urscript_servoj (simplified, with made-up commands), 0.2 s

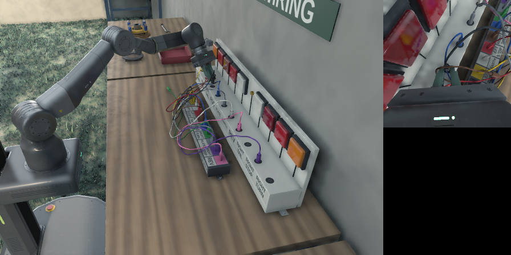R joints -32 69 24 -36 88 94, 787 232 903, 29 -51 -81, -87 -50 0, 14. Torso joints 343. Base. Camera 407 -982 1520, 19 79 -58, 97 -23 0
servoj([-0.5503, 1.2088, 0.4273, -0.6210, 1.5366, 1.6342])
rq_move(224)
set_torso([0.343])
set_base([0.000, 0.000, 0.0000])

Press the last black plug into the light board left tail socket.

servoj([-0.5489, 1.2046, 0.4363, -0.6212, 1.5318, 1.6355])
rq_move(254)
